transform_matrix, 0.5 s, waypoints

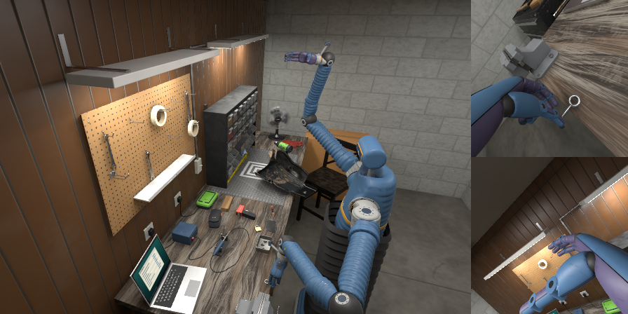R 490 -194 1114, 35 94 -5, 93 -34 11, 116, tips 15 -27 139, 23 111 142, 6 111 142, -11 112 137. L 408 442 40, -1 -14 -99, -20 -97 13, 27, tips 15 -20 144, 24 -62 142, 7 -63 142, -9 -31 70. Camera 300 1476 1331, 28 -84 -46, -95 -32 1
right matrix: -0.089 0.934 0.346 0.490 0.089 -0.339 0.937 -0.194 0.992 0.115 -0.053 1.114; gripper: 0.116; thumb: 0.015 -0.027 0.139; index: 0.023 0.111 0.142; middle: 0.006 0.111 0.142; ring: -0.011 0.112 0.137
left matrix: 0.979 -0.203 -0.007 0.408 -0.202 -0.970 -0.136 0.442 0.020 0.134 -0.991 0.040; gripper: 0.027; thumb: 0.015 -0.020 0.144; index: 0.024 -0.062 0.142; middle: 0.007 -0.063 0.142; ring: -0.009 -0.031 0.070

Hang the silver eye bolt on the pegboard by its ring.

right matrix: -0.090 0.934 0.346 0.491 0.088 -0.339 0.937 -0.194 0.992 0.115 -0.051 1.114
left matrix: 1.000 0.014 0.003 0.404 0.014 -0.990 -0.138 0.443 0.001 0.138 -0.990 0.040; thumb: 0.015 -0.021 0.144; middle: 0.006 -0.063 0.142
